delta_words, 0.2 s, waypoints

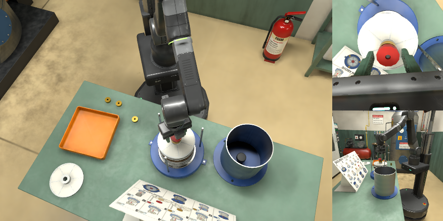R -23 963 380, 0 100 0, 91 0 42, 57. Base. Camera 1170, -5 89 45, 100 6 0

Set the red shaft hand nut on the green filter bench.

R right 0 cw 30 B500501500
